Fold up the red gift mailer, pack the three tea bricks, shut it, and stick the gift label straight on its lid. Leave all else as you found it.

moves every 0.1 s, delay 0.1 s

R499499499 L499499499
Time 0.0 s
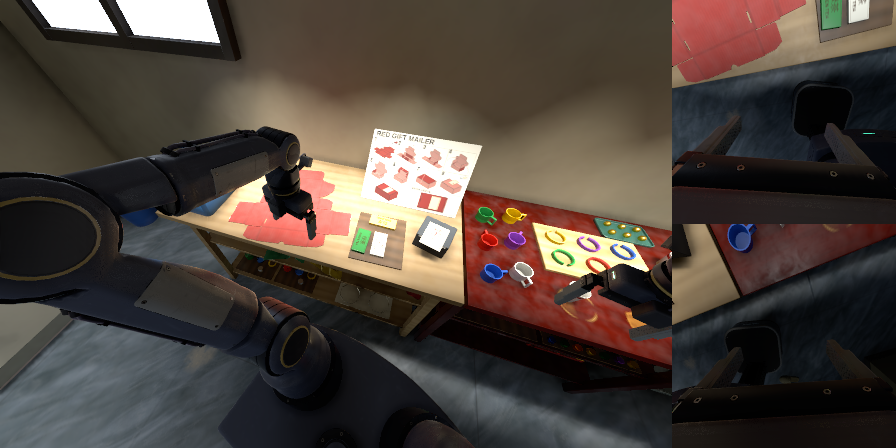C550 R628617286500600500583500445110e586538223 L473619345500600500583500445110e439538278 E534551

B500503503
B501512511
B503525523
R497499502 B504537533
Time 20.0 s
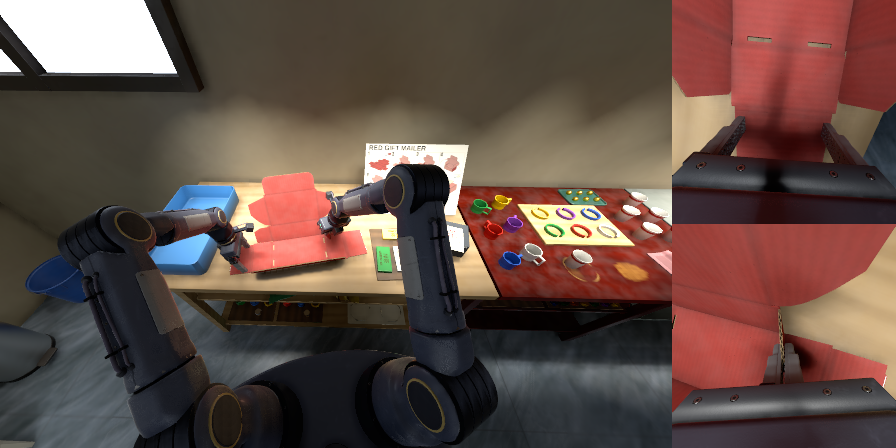C549 R491678394477592530590509542003e536569330 L415687369517599503516500401100e407577309 E491549

R492496501498520493500
R498497503496501500534
R504500504494481509500
R509502505493466516500
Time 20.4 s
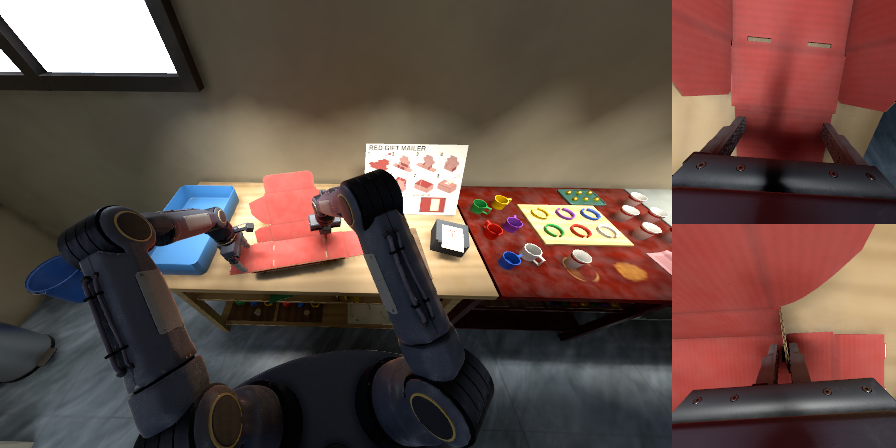C549 R489677394490595528597503525021e516569323 L415687369517599503516500401100e407577309 E491549

R512500508493462519500
R510499509493465517500
R505499505496478511500
hold
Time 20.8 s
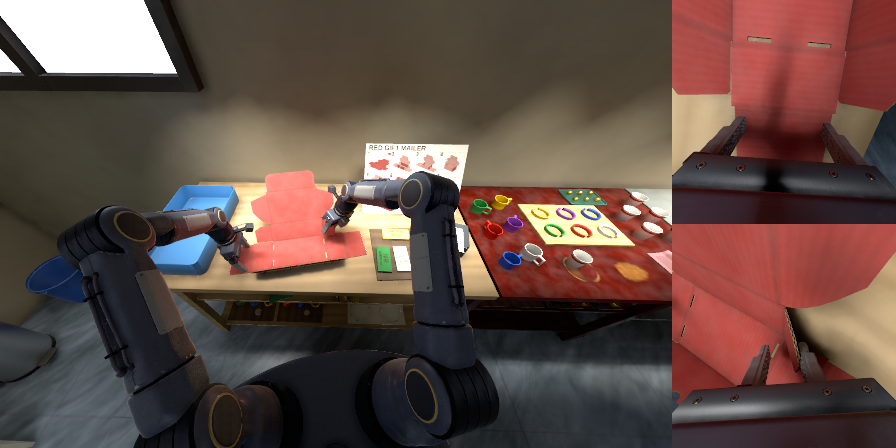C549 R493678397458590505568528567037e547579337 L415687369517599503516500401100e406577308 E491549

R499499499
hold
hold
hold
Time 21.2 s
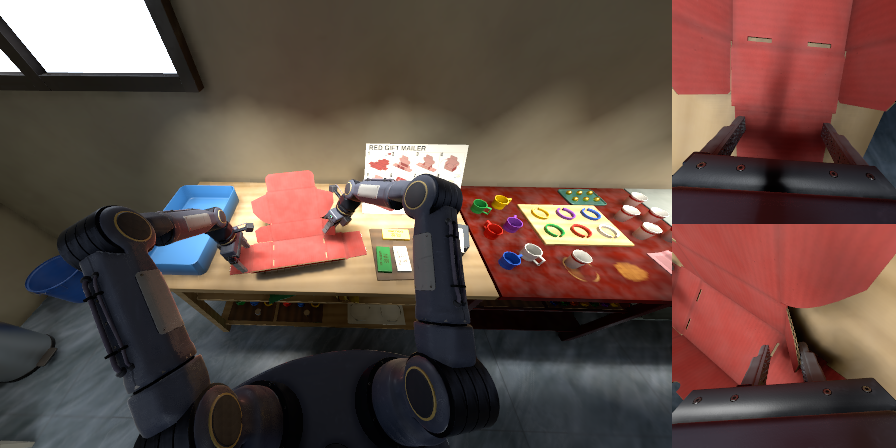C549 R493677397456590503566530569037e551582338 L415687369517599503516500401100e407577309 E491549

R505489499500500500497
R512477499500500500477
R521469499500503502500
R527470499499506505472
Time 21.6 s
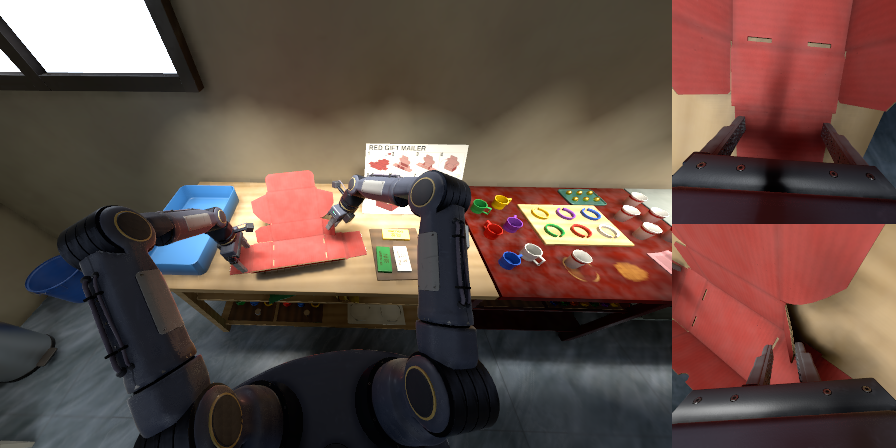C549 R497671397455589504566530569021e553579336 L415687369517599503516500401100e407577309 E491549

R532486501498512510500
R530509504497517513500
R515527512495515512500
R493535517495510508500
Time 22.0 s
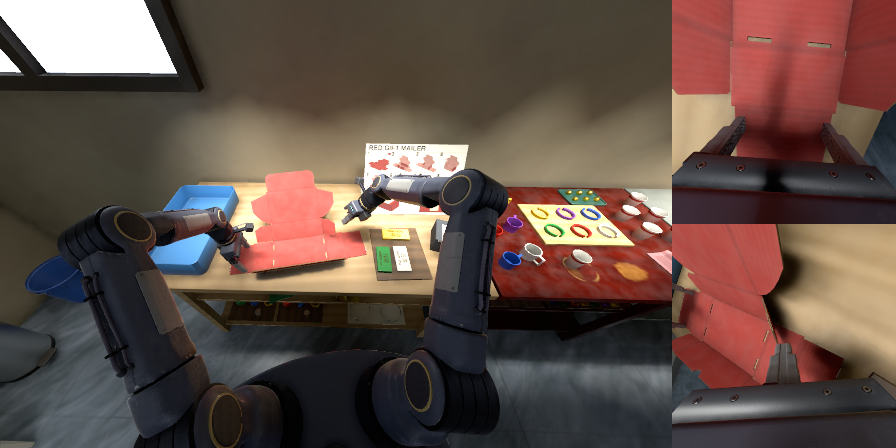C549 R509669399444582511573543554000e566575332 L415687369517599503516500401100e406577309 E491549

R474532512497505504500
R466523502
R473506488503500499500
R485492477506500496500
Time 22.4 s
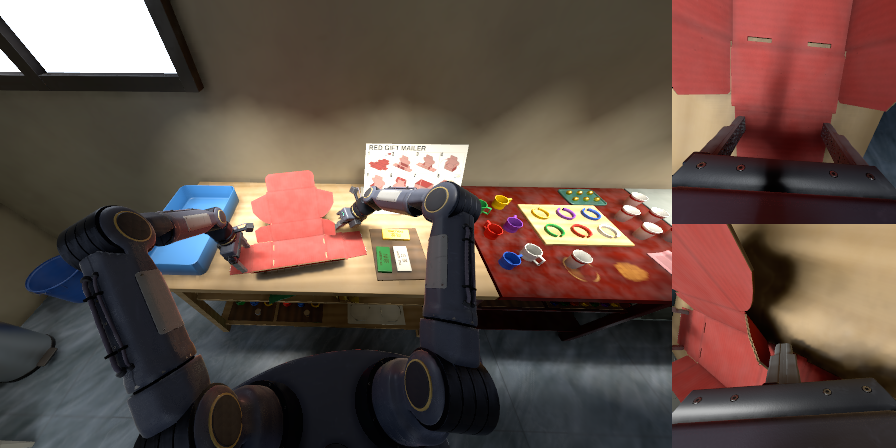C549 R499681402440579511573549547000e563588339 L415687369517599503516500401100e407577308 E491549

R484488472510498491500
R475494475512496487500
R467501484513494483500
R463507494514492481500
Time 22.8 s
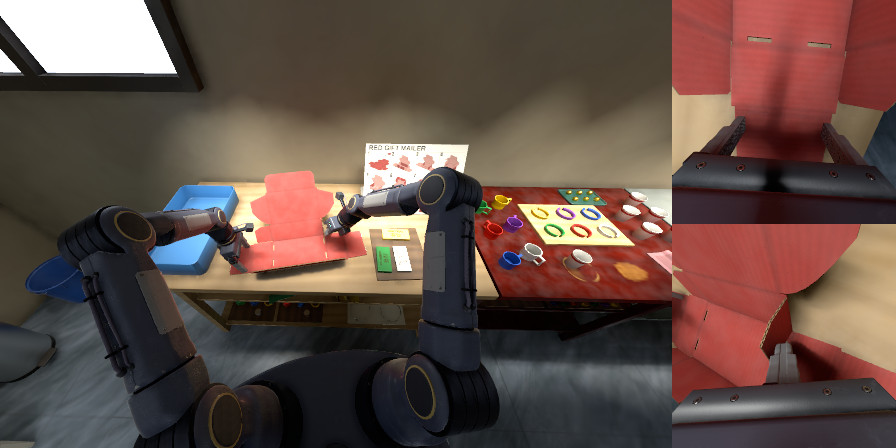C549 R490678392452585522577529556000e556575334 L415687369517599503516500401100e406577309 E491549

R466510504512489482500
R474511511508488484500
R485509511505490489500
R496503505503492493500e483505498
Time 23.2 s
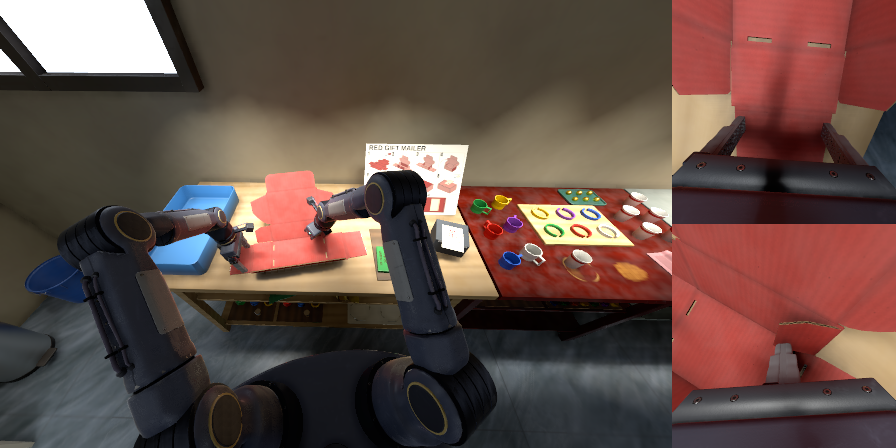C549 R478682394470591529571501571000e529573331 L415687369517599503516500401100e407577309 E491549

R511493494502491493500
R524485485501488492500
R538488478502486491500
R546496475504485492500
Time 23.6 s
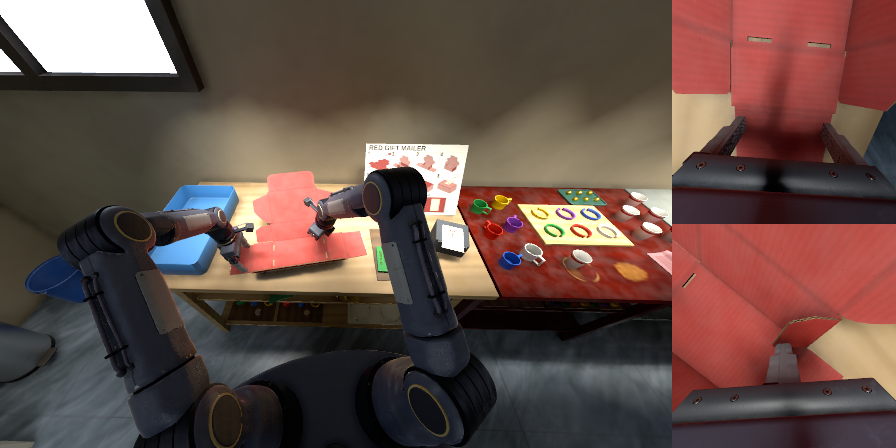C549 R484678391475593528558491581000e527570328 L415687369517599503516500401100e407577309 E491549

R551499477507485493500
R553498480510485494500
R551498480511485494500
R543500477511485494500
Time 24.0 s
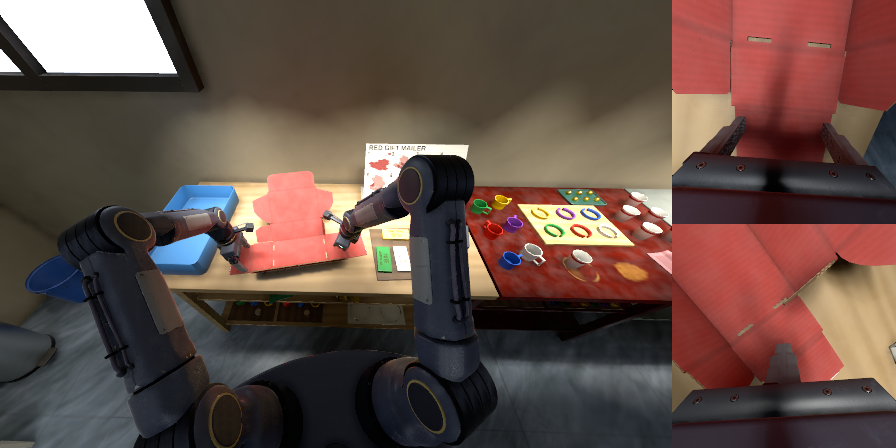C549 R507678381478591534536475590000e540560324 L415687369517599503516500401100e407577309 E491549

R529503467512482491500
R515506456513480489500
R499506456512481489500
R490507462511484491500
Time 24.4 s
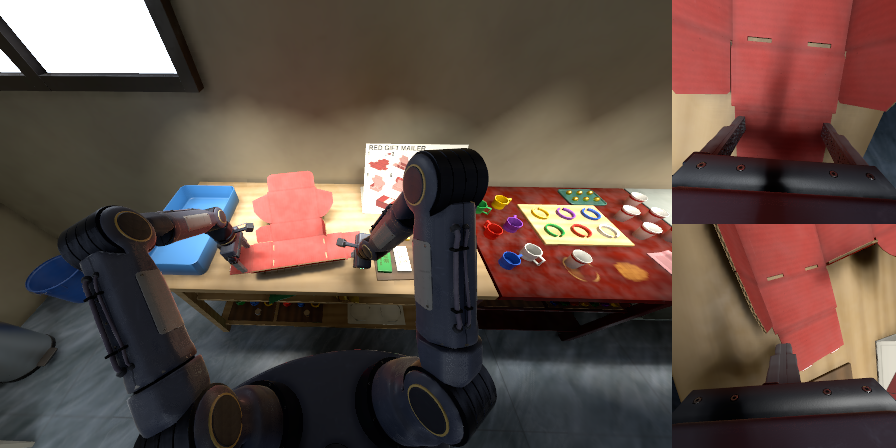C549 R517679365479587545506456589000e540554317 L415687369517599503516500401100e407577309 E491549

R478507477507491495500
R471506491
R476503508500500499500
R484499520499500499500
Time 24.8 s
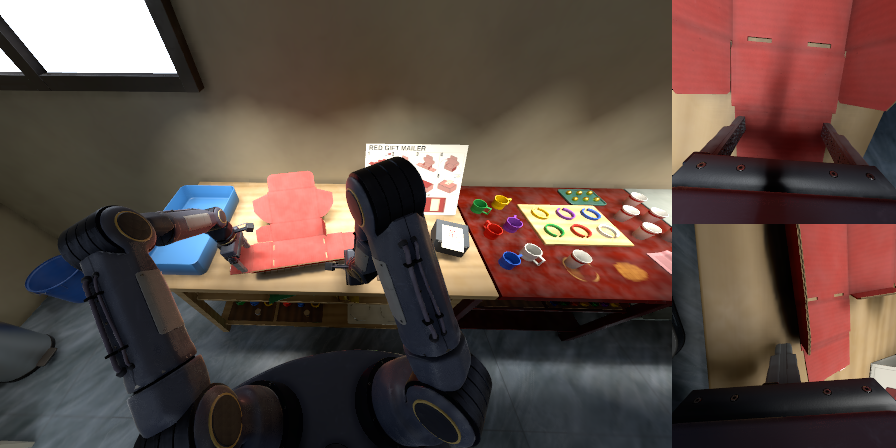C548 R508682358479584549493448585000e518556312 L415687369517599503516500401100e407577309 E491549

R489494525494499499500
R490491526488498498500
R482489527483498497500
R472491523481498497500e534513524
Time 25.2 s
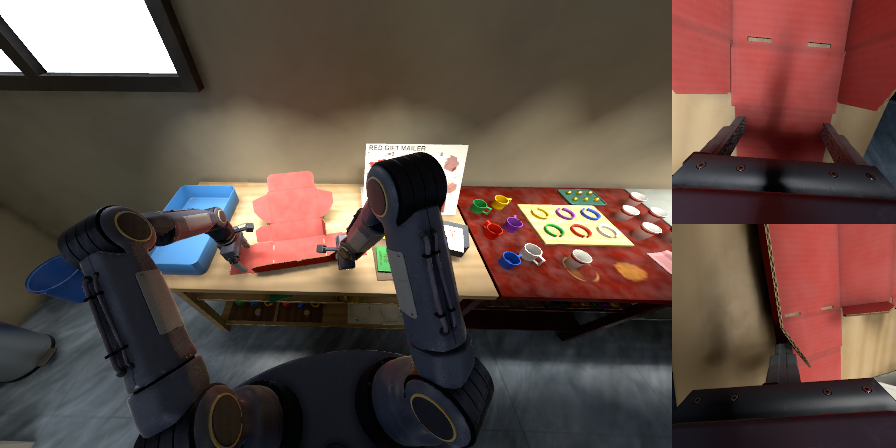C549 R502680368481591538490460591000e526556315 L415687369517599503516500401100e407577309 E491549

R465495514480497497500
R464501501480497497500
R468506488482498497500
R473509480485498498500
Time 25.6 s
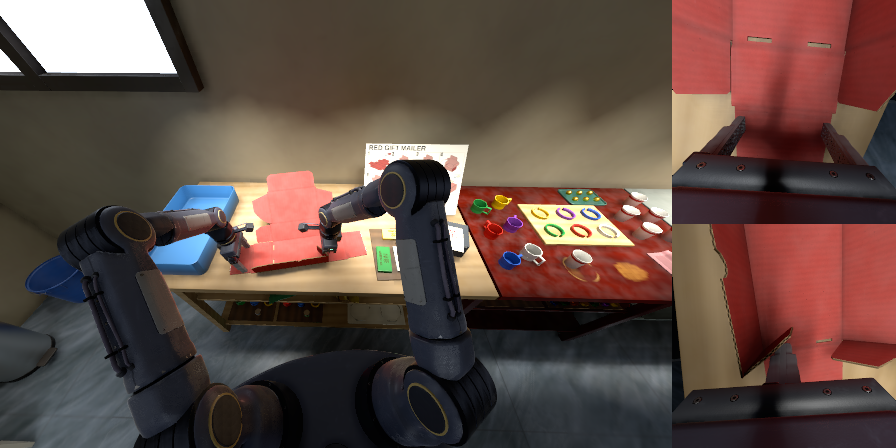C549 R488679372485598509485489598000e533563325 L415687369517599503516500401100e407577309 E491549

R483509481
R495505489498500500500
R508495505
R519487521500500501540
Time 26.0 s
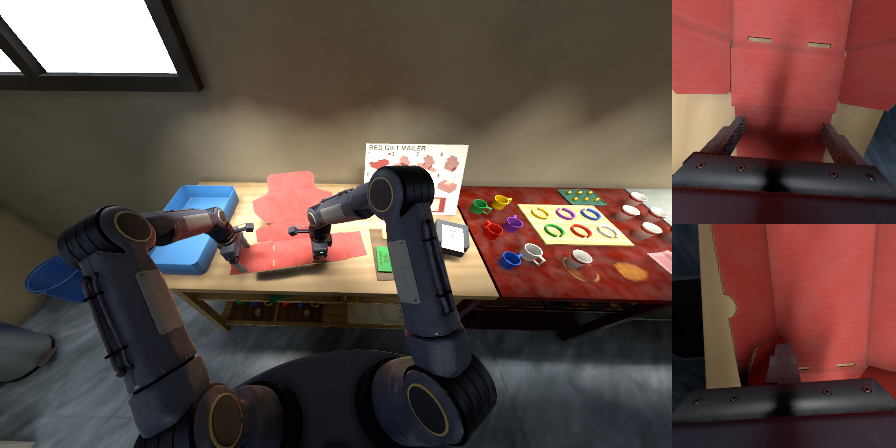C549 R483681366486599498483500599000e529568328 L415687369517599503516500401100e407577309 E491549

R529488532499500502540
R536493534499500503540
R546497529500500502540
R552500521500500501540 L502511496500502500460
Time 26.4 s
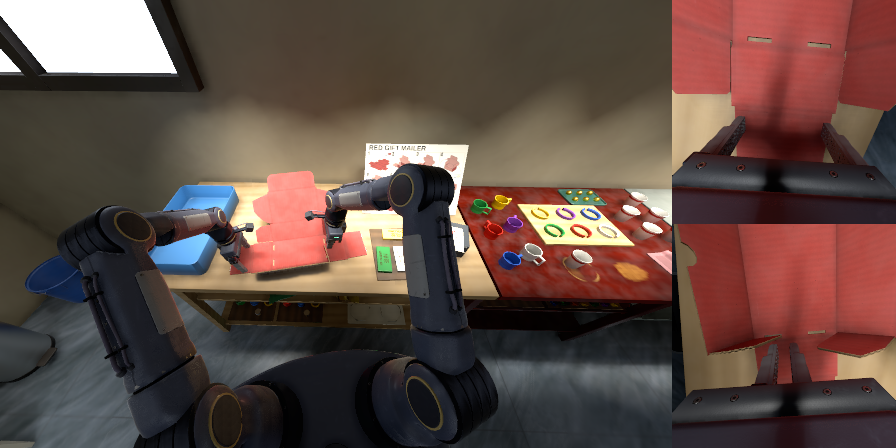C549 R496677380483599497484500599022e540570331 L415687369517599503516500401100e407577309 E491549

R548510516500500500540 L501502496500502500460
R536519510500500500540 L501491497500500498460
R520521504 L500481504499490494500
R508519500 L498474512498479490460
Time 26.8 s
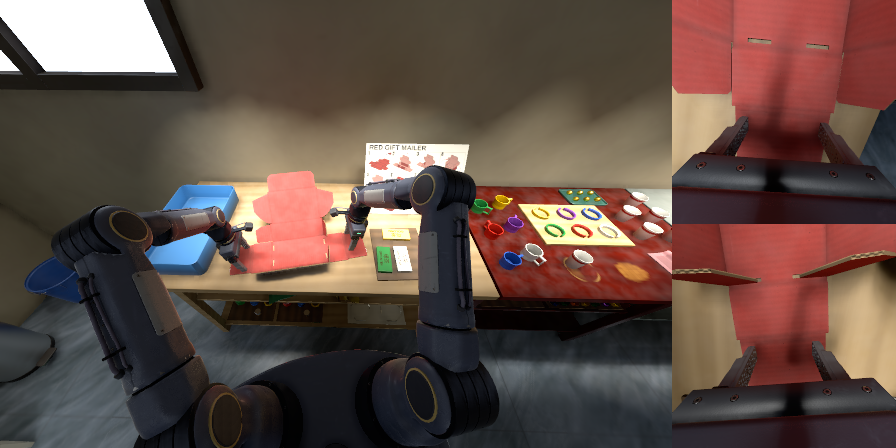C549 R515683385483598497484500599080e552573333 L415684368519598503518499402085e407576307 E491549

R502516498 L497478518497471486460
R501513497 L496484519497469485460
R501512497 L496489516498474488460
L498493512499482492466
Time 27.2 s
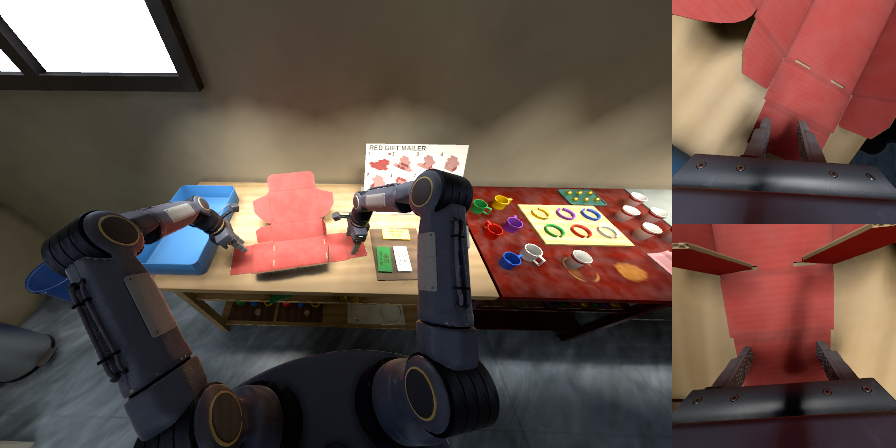C549 R516687386483598497483500599084e553577335 L414676376535593510556488418027e403577306 E491549

L500496506499491496500
L500498502
hold
hold
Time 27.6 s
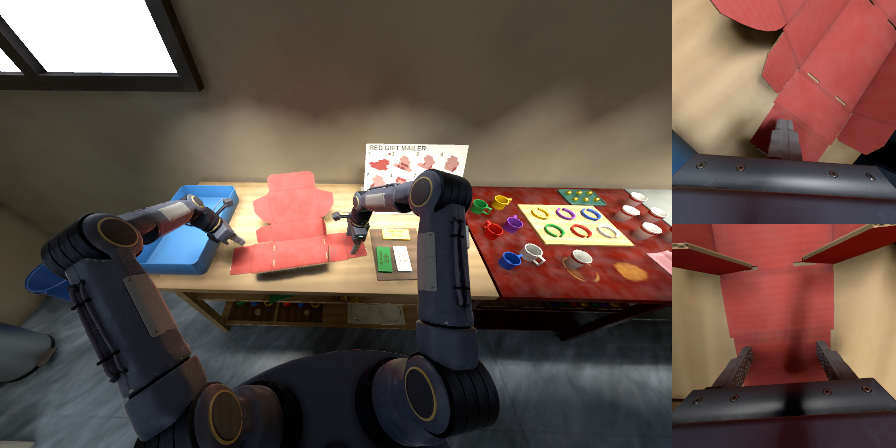C549 R516687386483599497483500599084e553577336 L413674379539591514565484425000e402579306 E491549

L502502507498495496500
L502504516496488492500
L502507526492479488500
L503508535489472484500
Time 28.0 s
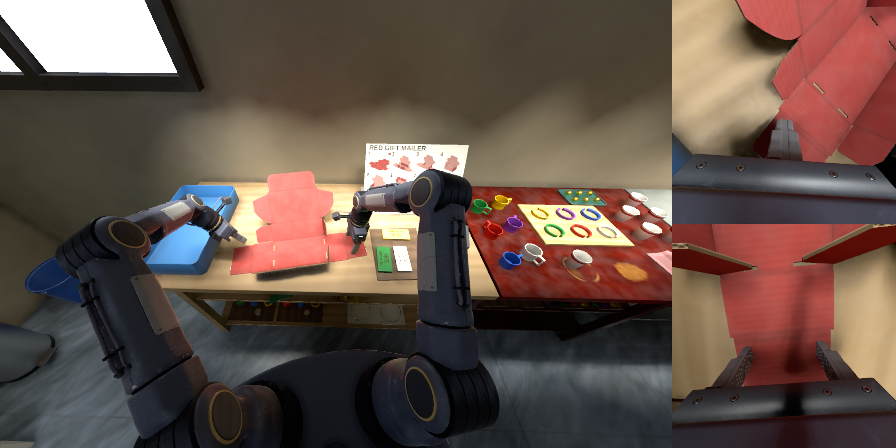C549 R516687386483599497483500599084e553577336 L413676384544588515572475435000e401583308 E491549

L504510538489470483500
L506510534490472484500
L515510524494481489500
L524510513497491495500
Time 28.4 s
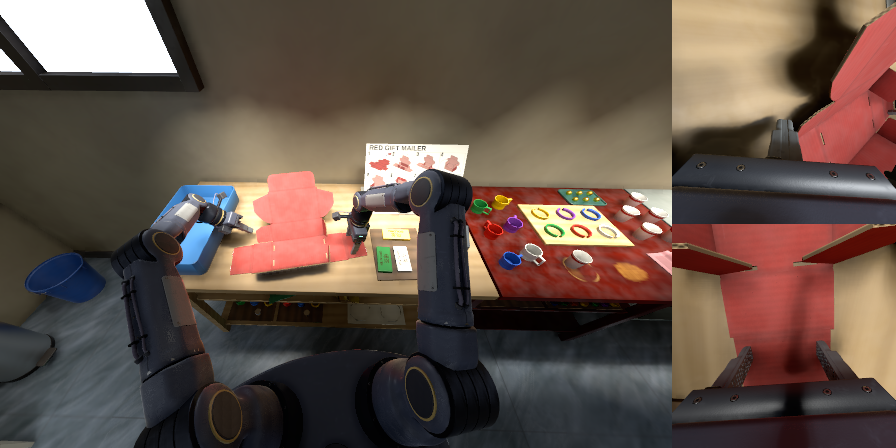C549 R516687386483599497483500599084e553577335 L416680399557579522582448475000e403602316 E491549

L521503499499497499500
L512495486
L509489481
L512487480501500501500
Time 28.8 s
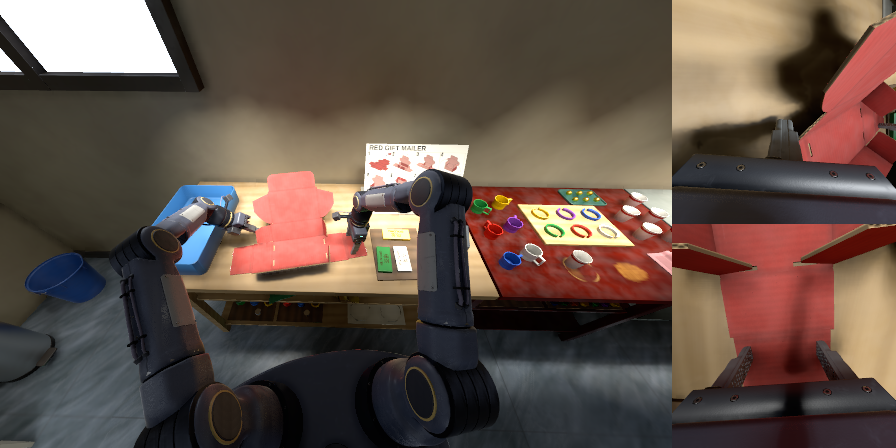C549 R516687386483599497483500599084e553577336 L423681397558578524582446480000e404599316 E491549

L516490476505498504500
L519495471509497509500
L525498472509500513500
L533498481508503516500
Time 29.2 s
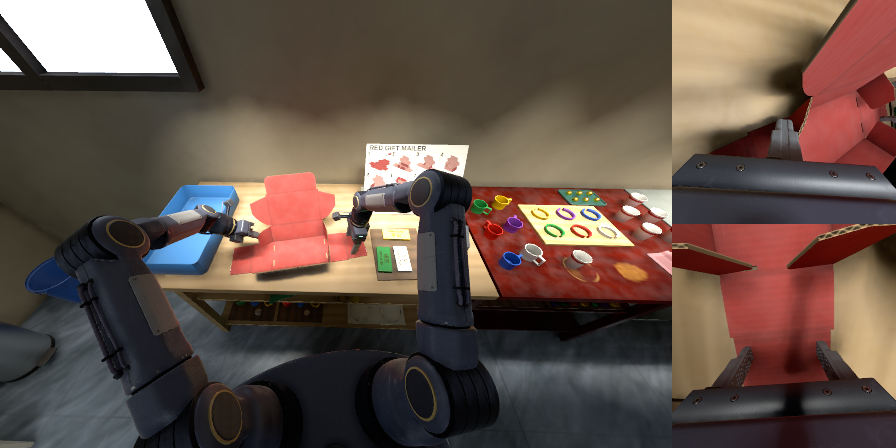C548 R516687387483599497483500599084e553577336 L429677387549580533587456478000e402582308 E491549

L539502493507506520500
L540506504507508523500
L533510513505511522500
L523513518503512519500
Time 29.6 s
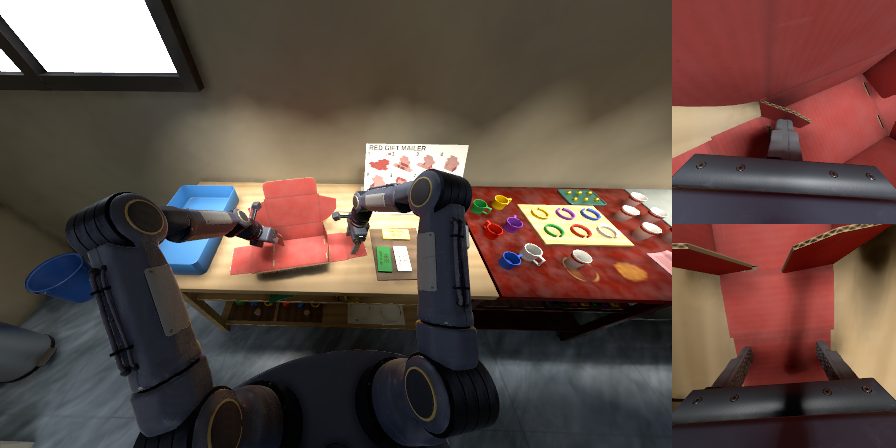C549 R516687386483599497483500599084e553577336 L444679385528588538593486466000e416570309 E491549

L513511516502511514500
L504505508501508508500
L494494495499509507500
L484484481498512508500
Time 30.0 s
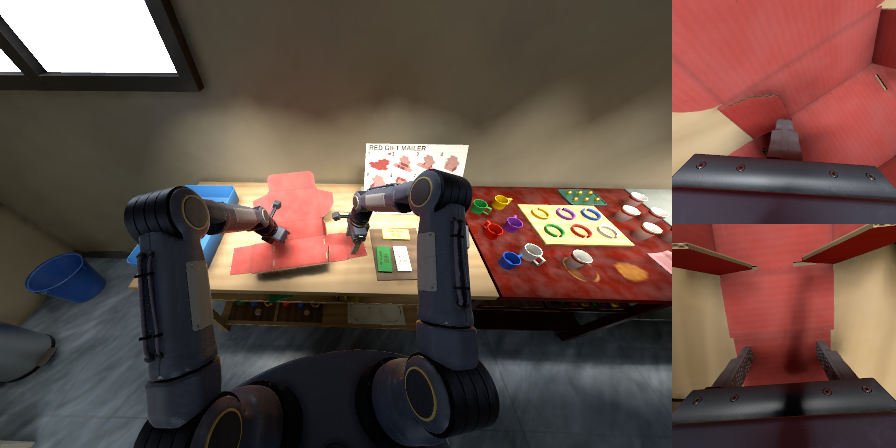C549 R516687386483598497483500599084e552577336 L448682390517591537588503452000e432571315 E491549

L475486469499514509500
L467495461501514509500
L461499460504515509500
L456499462506515509500
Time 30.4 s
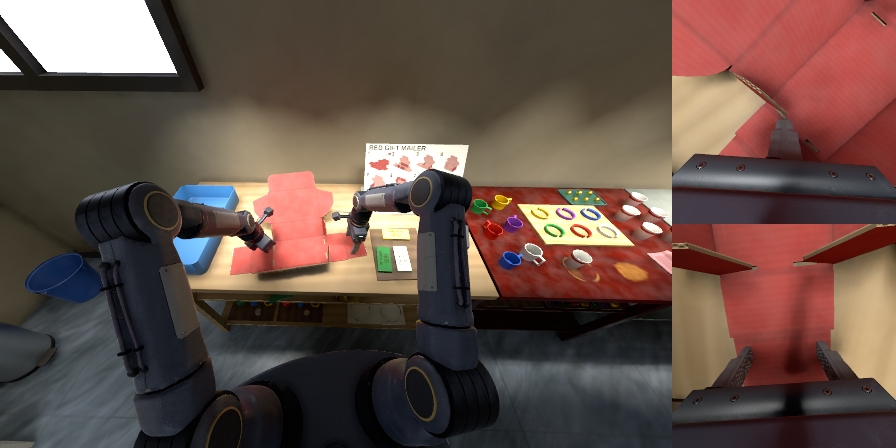C549 R516687386483598497483500599084e552577336 L436678376512593534574515435000e426563308 E491549

L458499463508515509500
L464499464509515509500
L480502460509517512500
L497505454510520515500
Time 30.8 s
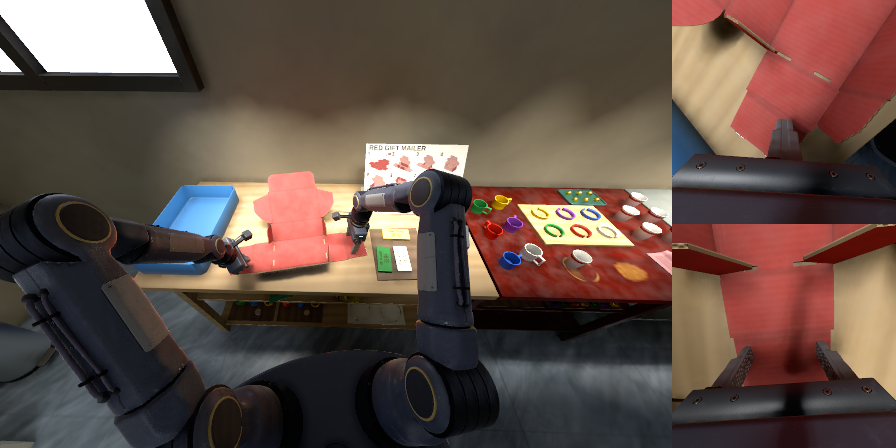C549 R516687386483599497483500599084e553577336 L419678357507589545550536421000e411557293 E491549

L513507458510519514500e516491501
L520507464508516513500e523496511
L527507481505510509500e529501519
L532506498e532504522
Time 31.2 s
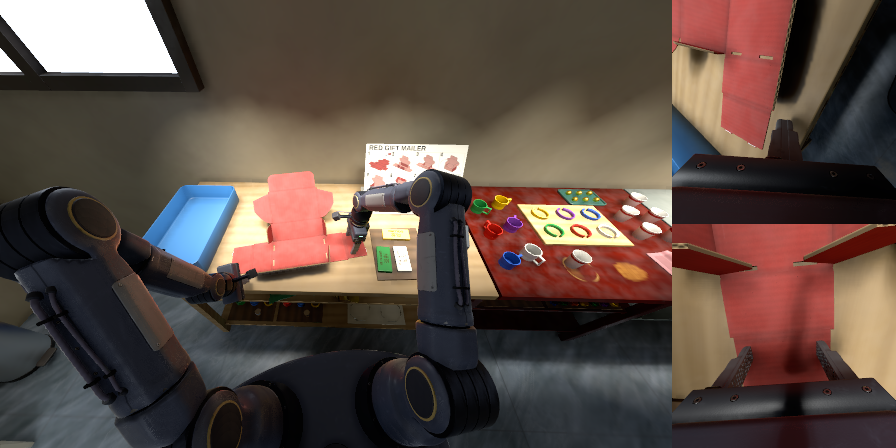C548 R516687387483599497483500599084e553577336 L425681343503584554524552418000e416555294 E491549

L524503513
L511500523
L502495528495501499500
L500490528489502498500
